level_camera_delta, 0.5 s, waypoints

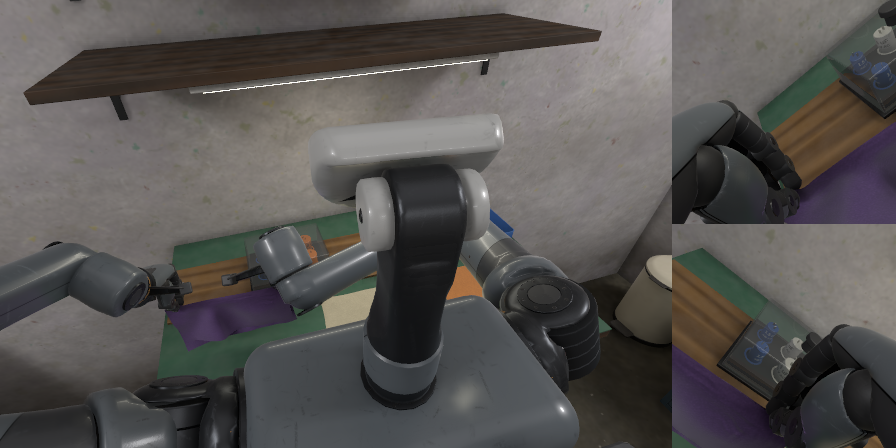R -145 547 518, -3 100 7, -25 -7 96, 0, tips 18 46 121, 24 54 124, 6 54 123, -14 43 56. L -344 545 466, -2 100 8, 25 8 -97, 0, tips 17 -43 121, 24 -57 124, 6 -54 122, -14 -43 57. Base. Camera 715, -2 61 80, 100 4 0

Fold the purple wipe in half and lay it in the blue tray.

R530499513t502517492i499488495m500490495r500500500 L530498512t503482492i499513495m500508496r500500500
